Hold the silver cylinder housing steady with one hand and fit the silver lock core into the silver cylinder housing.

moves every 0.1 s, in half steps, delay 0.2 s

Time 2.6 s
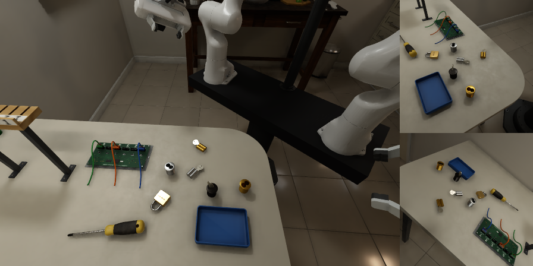C548 R472559418519551416421458456080e556499526 L565566286430552549556497583080e644491362

hold
R495510483504498501500 L484510511487504502500
R490526455508494499500 L458526531469510504500
R482542430513490498500 L432540549452516508500
R477548413515488497500 L418550560440520507500
R477552404517488497500 L411552565432522506500
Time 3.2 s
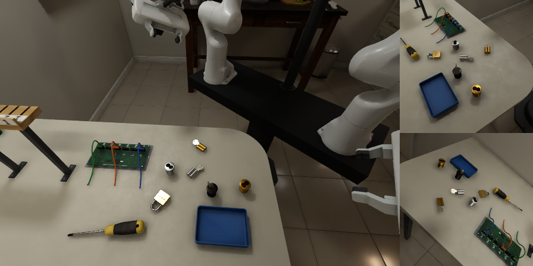C548 R470564410523556420422461450080e546494518 L557571292431559542561516577080e644490365

R475556402518488499472 L408554569431526502464
R475554402516488499500 L410554569433528500500
R475554400516488499500 L411556567434530496500
R475556402516488499500 L410558569434532492500
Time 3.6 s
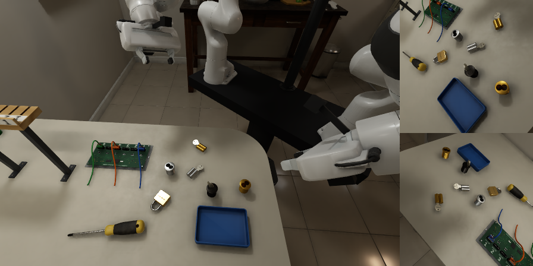C548 R464576388532566432428470438080e523490498 L538583306435573522573551546044e641490370

R475554402516488499500 L410556569435534488500
R475548412514490499500 L418550560443530488500
R482538430511492498500 L434538549455524488500
R486530441508494499500 L446532541463522489500
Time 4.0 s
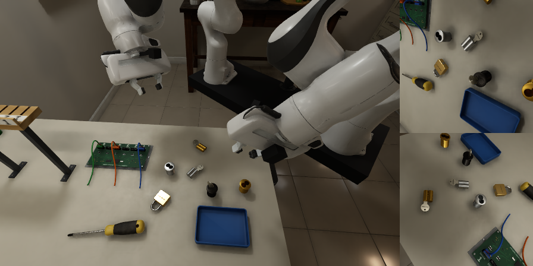C548 R460587370539573443433480428052e507494484 L521593318443582503582556505044e631491368

R486530443508494501500 L448530539467522490500e452516495
R483530446508494499500 L448532539470522488500e450518509
R485526450508494499500 L450528540470522488500e447520521
R485526448508494499500 L450528538470520488500
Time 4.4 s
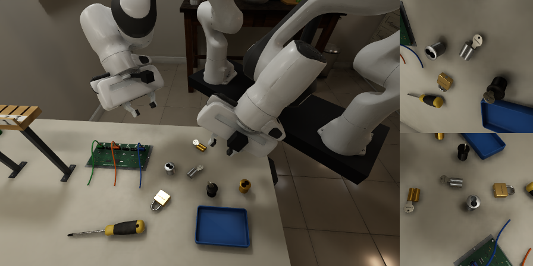C548 R456595355543577453438487423052e493504469 L507601328452587488586544474044e617496366

R491536448508494499500 L451536536468524486500
R498556445512492500500 L446556529459532478500
R507570450513490498500 L452572516456534474500
R516568468511490498500 L465570500464530475500
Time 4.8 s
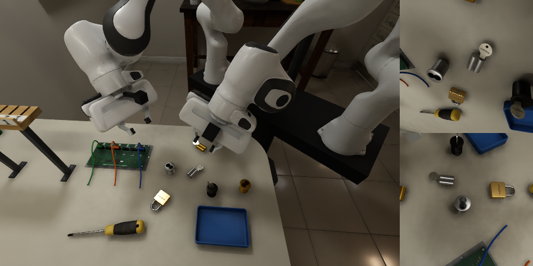C548 R454603343546580462443494418052e487516457 L496610335460588474583523448044e603502375

R515550486506494499500 L484554489475520483500
R509522494 L496528489487508492500
R502506500
L500498498500500502500
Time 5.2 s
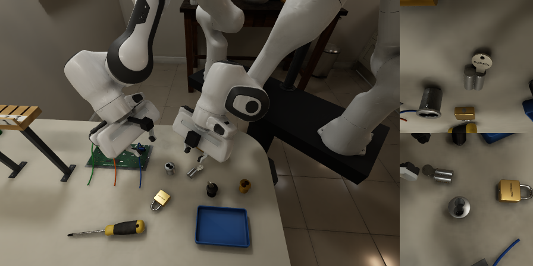C548 R457614339549582470447500415052e485524451 L492622334467587463575500434044e593510381

hold
R500500500502500500500
R500500500
hold
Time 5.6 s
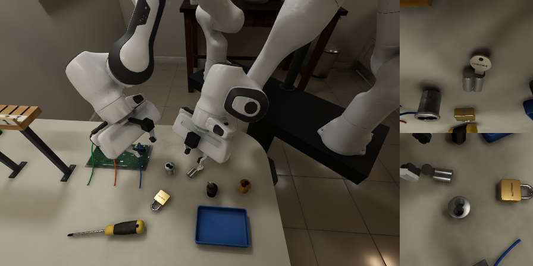C548 R457614339549582470447500415052e485524451 L492622334467586462575500433044e593511382

L502512498
L507540495
L508562489
L502560488
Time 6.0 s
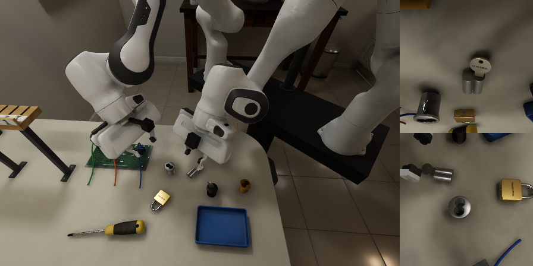C548 R457614339549582470447500415052e485524451 L492624334466586462575500433044e592512382

L496546489
L495532493
L495520495500502500500
L496510497
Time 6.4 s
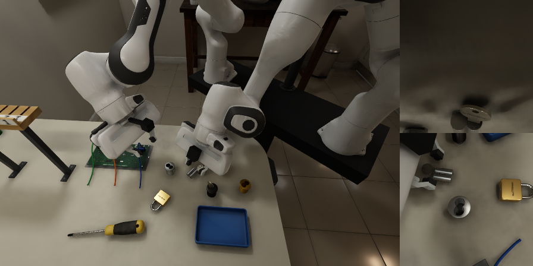C548 R457614339549582470447500415052e485524451 L492636332467587462575500434044e584520382

L501508496500500500460
L500504500500500500460
L500500502500500500460
hold
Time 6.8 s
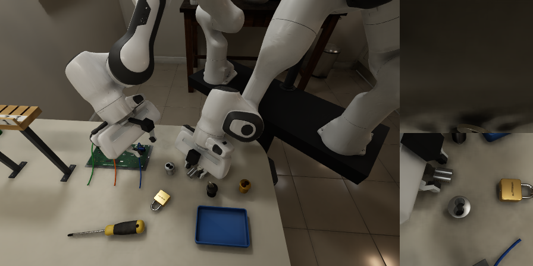C548 R457614339549582470447500415052e485524451 L492638331467587463574500433044e583521381

L500500500500500500490
L500500500500500500490
L500500500500500500490
hold
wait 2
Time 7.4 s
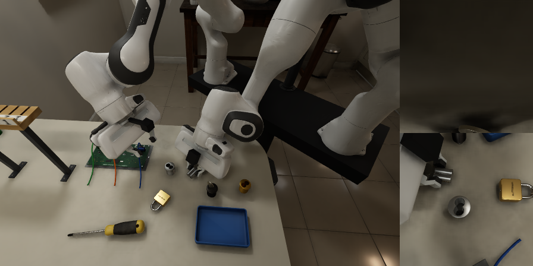C548 R457614339549582470447500415052e485524451 L492638331467587463574500433025e583521382

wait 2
L500466500504498503500
L500432500507494507500
L505414497514486513500
R502502498 L511424494521478518500
R521510494 L518444489530470526500
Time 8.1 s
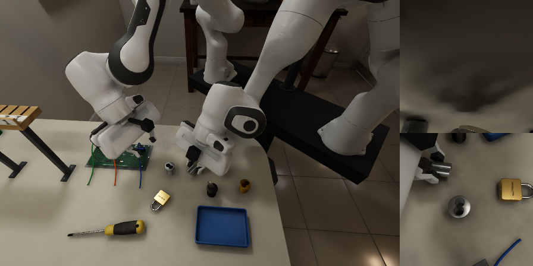C548 R457614339549582470447500415052e485524451 L492628331464586465576505436025e590513379

R541518489 L525464488535466529500
R547522488 L527476487539466530500
R538520491 L525478488540466528500
R523510494 L523480488538470523500
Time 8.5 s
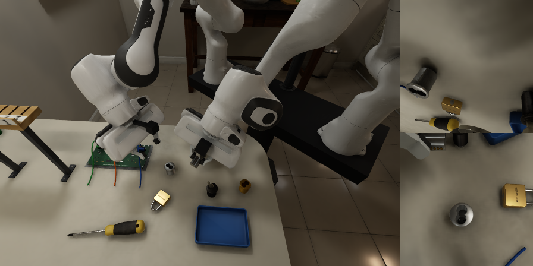C548 R463617337549582470447500415052e487524449 L496617329454585475585534460025e599506368

L520482491537474521500
L518488489537474519500
L516496491540474517500
L516502491543474518500
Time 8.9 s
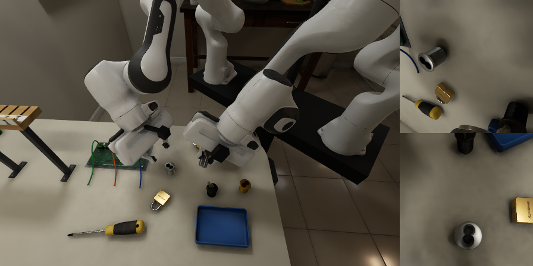C548 R467619336549582470447500415052e487524449 L501613327444582487583556493025e608503353

L516504491547472519500
L518502491550472517500
L518502491552472516500
L518502489554474516500
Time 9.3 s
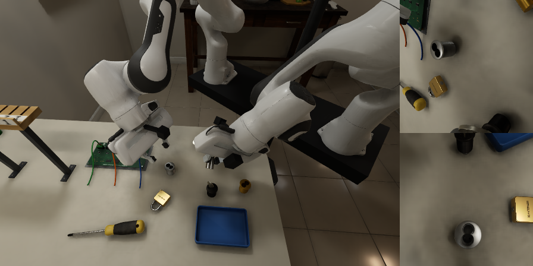C548 R467619336549582470447500415052e487524449 L505614325437577498574562525025e614506338

L518502489556474514500
L520502489557476510500
R500500500 L520502491555478508500
L518502489556478506500
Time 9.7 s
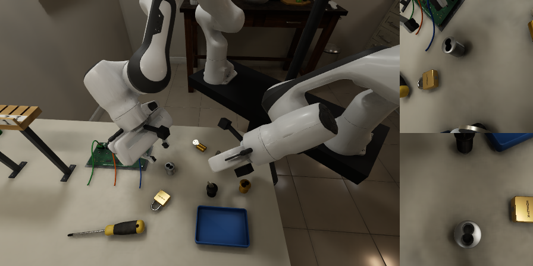C548 R467619336549582470447500415052e487524449 L509614323428568512559551563025e628517317

L518502491556480504500
L516506493550484503500
L509516496540488503500
L504520501530492501500
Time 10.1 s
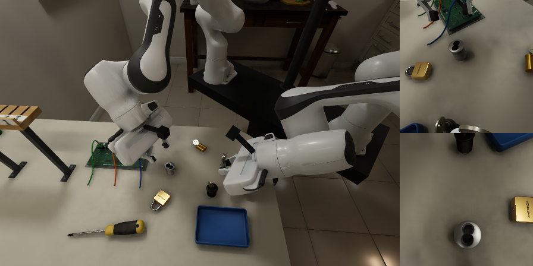C548 R467619336549582470447500415052e487524449 L514615321422556527543516589025e647536301

L502514500516496501500
hold
hold
R514528490
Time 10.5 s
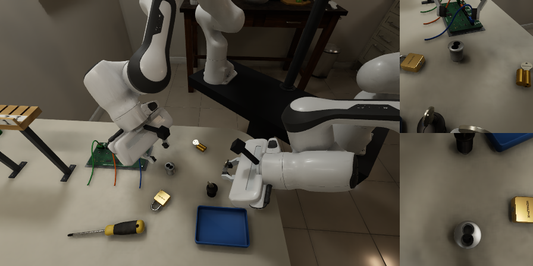C548 R467619336549582470447500415052e487524449 L515618321420550533538500593025e650545297

R526556482
R532564481500500500500
R523546484
R516528489
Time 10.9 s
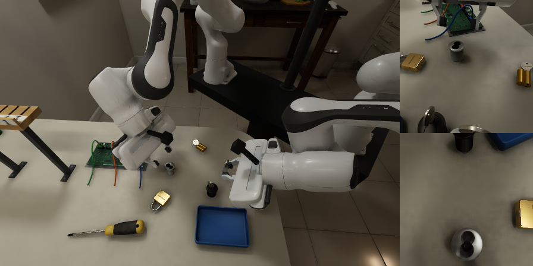C548 R470625334549582470447501415052e487527446 L515618321420550533538500593025e650545297

R511522494500502500460
R505510497500502500460
R502502498500500500460 L500500500
R500500500500500500460
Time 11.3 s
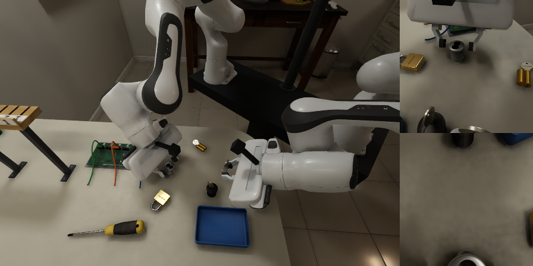C548 R473633332548582469446500416052e488532443 L515618321420550533538500593025e650545297

R500500500500500500490
R500500500500500500490
R500500500500500500490
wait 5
R506492499500522500500
R512488500500544500500
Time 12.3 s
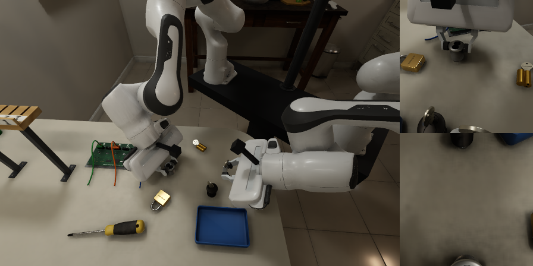C548 R473633332548582469446500416033e488532443 L515618321420550533538500593025e650545297

R518488499500556502500
R516496499500560502500
R518498499500560500500
R518498501500560500500
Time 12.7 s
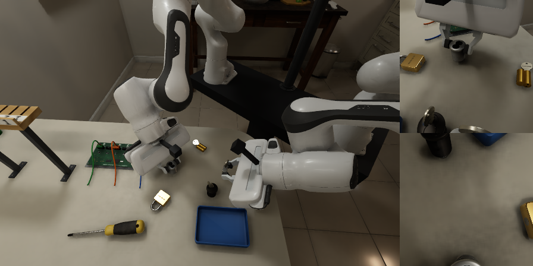C548 R476631332535582455421500439033e493525445 L515618321420550533538500592025e650545297

R518500499500562500500
R518500499502562502500
R516500501502562502500e576502475
R516500499500558502500e596508473
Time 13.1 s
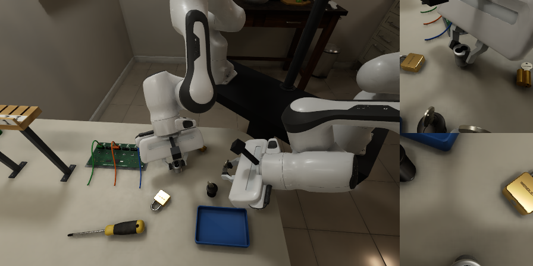C548 R480631332512582443402501481033e502523442 L515618321420550533538500592025e650545297

R513502498500542502500e587510477
R508502499502526502500e572512485
R502504502502520502500e574514487
R503512505502516502500e594526485 L500500500
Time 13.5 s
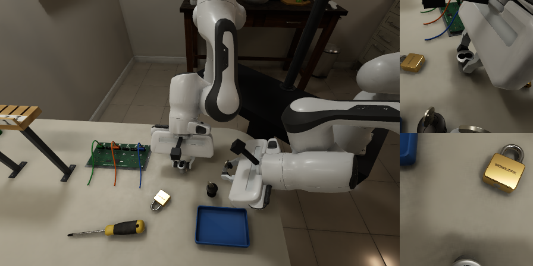C548 R483631332492582443401501516033e516524438 L515618321420550533538500592025e650545297

R506502499500512502500e614534490
R505498497500508502500e594534495
R505498497498504502500e557526498
R500500498498502502500
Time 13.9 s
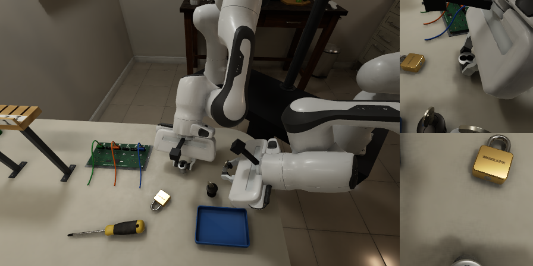C548 R483633333485582445404501528033e535529436 L515618321420550533538500592025e650545297

R502500498
hold
hold
R500500500500500500517
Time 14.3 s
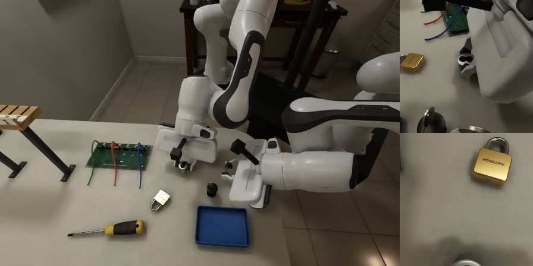C548 R483633332483582445405500530033e542532436 L515618321420550533538500593025e650545297

hold
hold
hold
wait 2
R500500500500496500500
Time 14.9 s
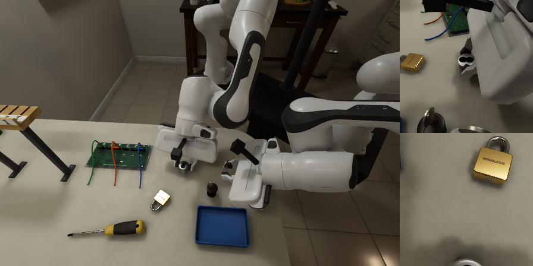C548 R483633332483582445405500530046e542532436 L515618321420550533538500593025e650545297

R500500498498482502500
R500500498496468501500
R500500500492456501500
R502500500490448500500e469482504
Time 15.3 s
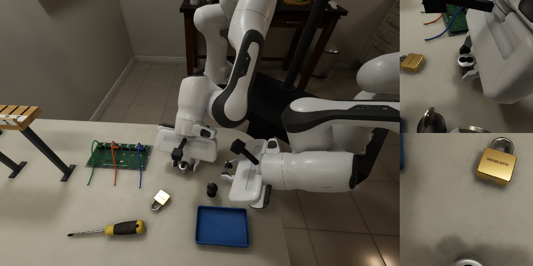C548 R483633332487581442402500521050e539531436 L515618321420550533538500593025e650545297

R502502500490444498500e469486504
R502502500492444497500e465490502
R500504502493444495500 L500500500
R504504503491444494500
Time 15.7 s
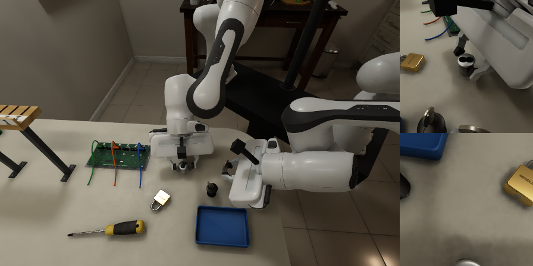C548 R484633332508577437401499486050e534528436 L515618321420550533538500593025e650545297

R504504503491444494500
R502504502493444493500 L493500503
R502506502493444493500 L467506512
R501510504493446493500e460536483 L439510523
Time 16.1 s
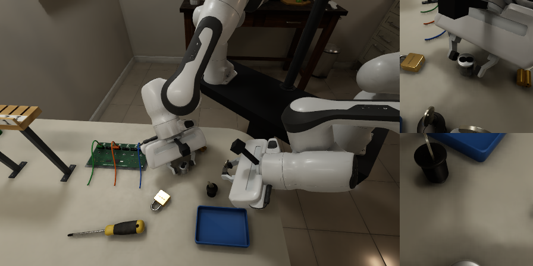C548 R485634332540572443418499442050e522529435 L515618321420550533538500593025e649545297

R501510504496448491500e461542481 L423512531500500498500
R501508504497454491500e460544483 L426512529
R497506504497464493500 L438510525500500500500
R501506504499476496460 L458508517
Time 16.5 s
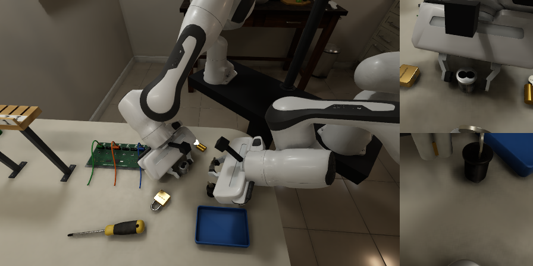C548 R485635332564567461448500415050e514538431 L501620326420550534538499592025e633547298

R502502502499488496460 L478504508
R498502500500496498460
hold
R502500500500500500460
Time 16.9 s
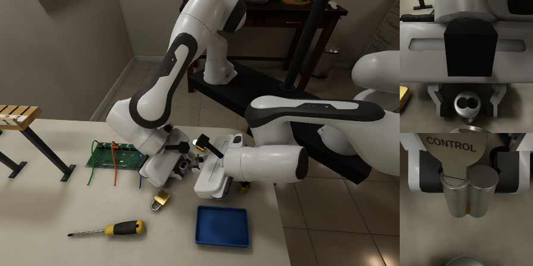C548 R485636333571564471462500408050e510542430 L493621329420550534538499592025e627549299

R502500500500502500472
L500500500
hold
hold
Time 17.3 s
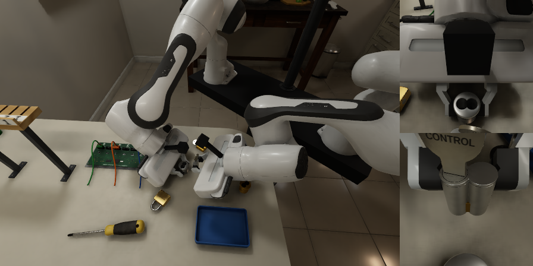C548 R485636333571564471461500408029e510541430 L494621329420550533538500592025e627549299

L495502503
L478506510
L462508518500502500500
L460508517
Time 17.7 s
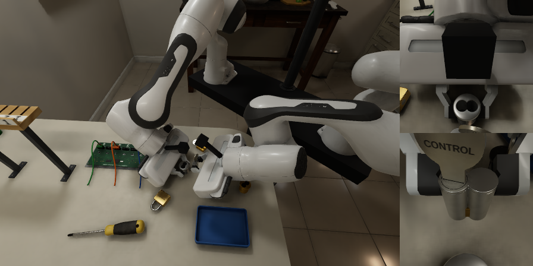C548 R485636333571564471461500408029e510541430 L491622330420550534539499592025e625550299

R500500500 L467508512500500500500
L478506508
L489502504
L496500501
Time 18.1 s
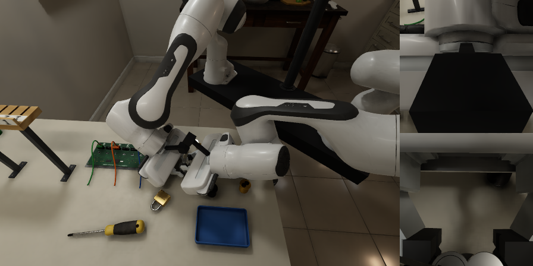C548 R485636332571564471462500408029e511541430 L485624333421550535540499592025e619551301

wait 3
L500500500
L500502500
L500504500
L500504500
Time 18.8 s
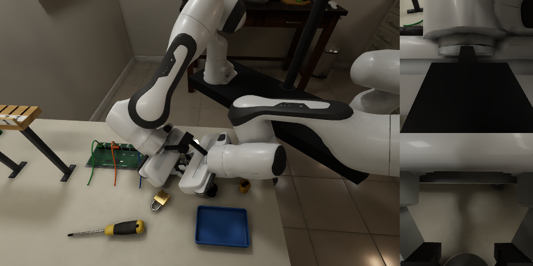C548 R485636333571564471461500408029e510541430 L484624333420550534539499592025e617552301

L500504500
L500504500
L500506500
L500506500
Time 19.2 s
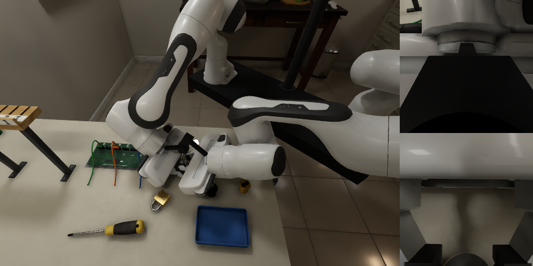C548 R485636333571564471461500408029e510541430 L484625333420550534539499592025e617553301

L500506500
L500506500
L500506500
L500506500
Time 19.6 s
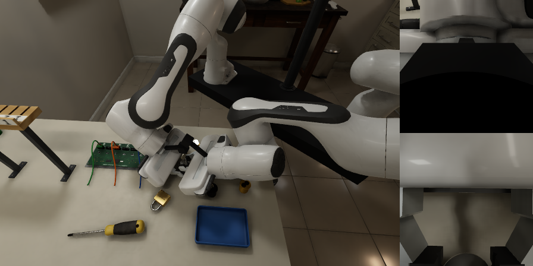C548 R485636333571564471461500408029e510541430 L484626333420550534539499592025e617554301

hold
hold
L500500500
hold
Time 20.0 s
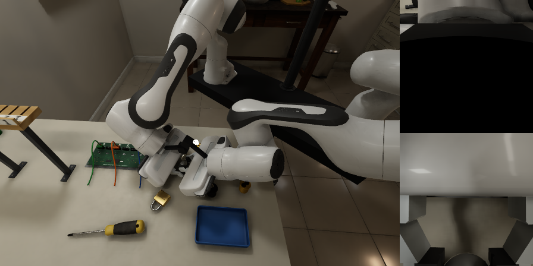C548 R485636333571564471461500408029e510541430 L484627333420550534539499592025e616555301

hold
L500500500500500500512
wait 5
L500492502
L499480508
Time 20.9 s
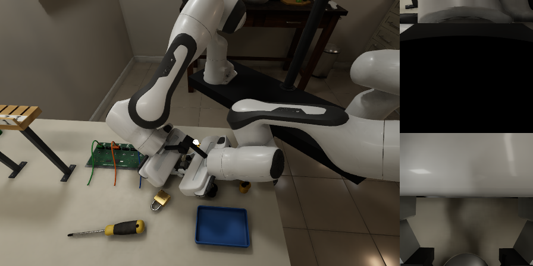C548 R485636333571564471461500408029e510541430 L484627333420550534539499592037e616555301

L498474510498502500500
L499478508
L497486504
hold
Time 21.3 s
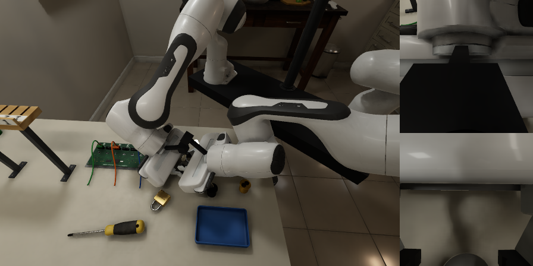C548 R485636333571564471461500408029e510541430 L483623334421550534540500592037e616550302

hold
L502500500500500500463
hold
L500500500
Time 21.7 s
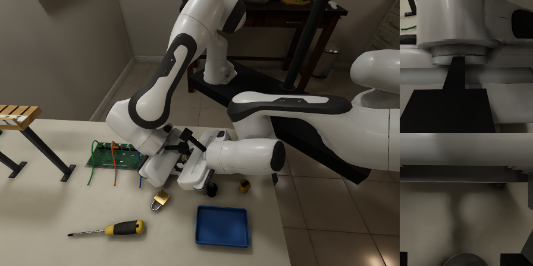C548 R485636333571564471461500408029e510541430 L483622335421550535540500592037e616550302

hold
hold
hold
L500502500
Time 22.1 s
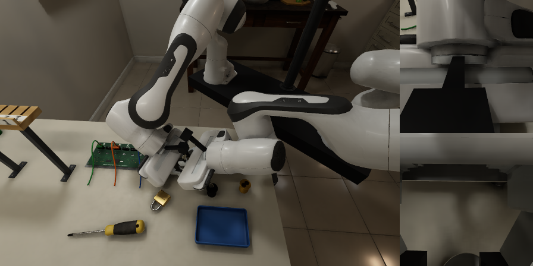C548 R485636333571564471461500408029e510541430 L483622335421550535540500592021e616550302

L500506500
L500512500
L500518500
L500522500
L500522500
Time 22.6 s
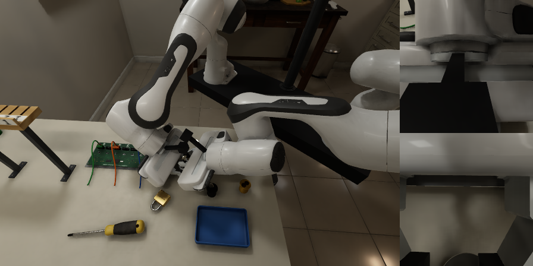C548 R485636333571564471461500408029e510541430 L483624335421550535540500592021e616552302

L500514500
L500508500
L500508500
hold
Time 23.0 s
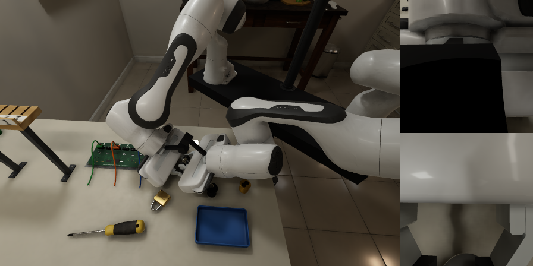C548 R485636333571564471461500408029e510541430 L483627335421550535540500592020e615554301

hold
L500504500
L500500500
hold
hold
L500498500
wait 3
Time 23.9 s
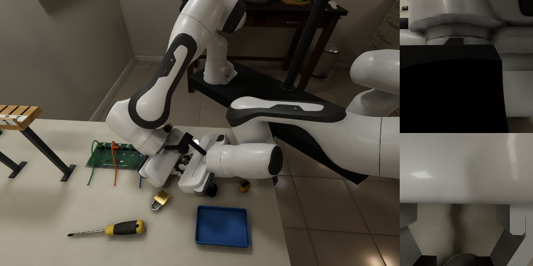C548 R485636333571564471461500408029e510541430 L483627335421550535540500592020e615554302

hold
L500496500
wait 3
L500504500
R500500500500498500521 L500506500500500500522
